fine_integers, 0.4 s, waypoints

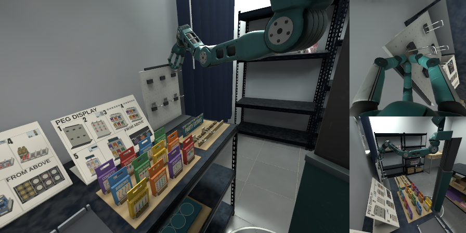R 803 63 378, 43 25 -87, -81 54 -25, 8, tips 0 -13 152, 10 6 152, -11 6 152. Base. Camera -236 462 462, 88 -31 -37, -37 -92 -11
80274,6251,37820,-13072,22708,-20,825,0,-1277,15230,1006,581,15173,-1116,644,15182,0,0,0

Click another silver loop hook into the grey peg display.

80422,6311,36670,-13159,22658,6,984,0,-1295,15224,1110,710,15221,-1166,673,15203,-2,0,-2
